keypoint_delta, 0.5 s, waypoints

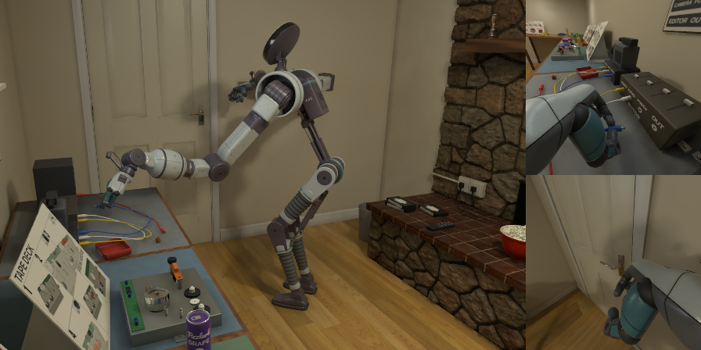R -187 333 2915, -34 82 -46, -79 1 61, 14, tips 24 35 133, 26 83 135, 9 55 93. L -662 630 1663, -54 82 -17, -31 -1 95, 0, tips 24 -42 133, 27 -69 135, 9 -55 81. Base. Camera 1446, 0 28 96, 100 -1 0

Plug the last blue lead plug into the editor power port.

R500500500500500500500500500 L500492500501501498501500498t501497499i500503498m500500500 B500500500
